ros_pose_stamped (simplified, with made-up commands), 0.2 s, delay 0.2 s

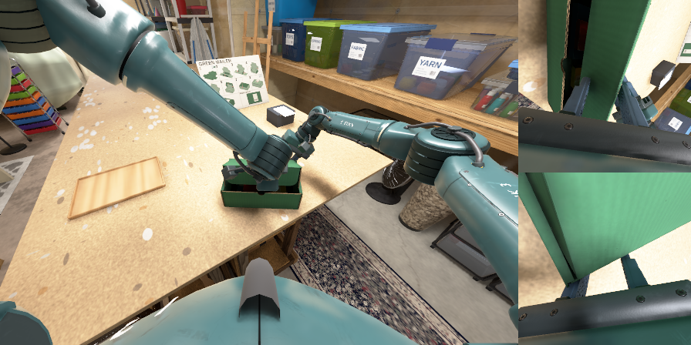R 614 -82 54, -1 52 -85, 4 85 52, 45. L 477 -21 137, 66 -2 -75, 75 -2 66, 44. Base. Head 0 43. Camera 111 0 471, 73 0 -68, 0 -100 0
right_pose: {position: {x: 0.6137, y: -0.0816, z: 0.0542}, orientation: {x: -0.019, y: -0.962, z: -0.271, w: 0.013}}
right_gripper: {position: 0.0448}
left_pose: {position: {x: 0.4771, y: -0.0212, z: 0.1375}, orientation: {x: 0.670, y: 0.653, z: 0.245, w: 0.254}}
left_gripper: {position: 0.0436}
base: {forward: 0.0000, left: 0.0000, turn_left: 0.000}
head: {pan: 0.001, tilt: 0.749}

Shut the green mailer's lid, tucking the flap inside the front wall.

right_pose: {position: {x: 0.6128, y: -0.0818, z: 0.0536}, orientation: {x: -0.021, y: -0.962, z: -0.271, w: 0.017}}
left_pose: {position: {x: 0.4695, y: -0.0222, z: 0.1200}, orientation: {x: 0.680, y: 0.664, z: 0.215, w: 0.225}}
left_gripper: {position: 0.0664}
base: {forward: 0.0000, left: 0.0001, turn_left: 0.000}
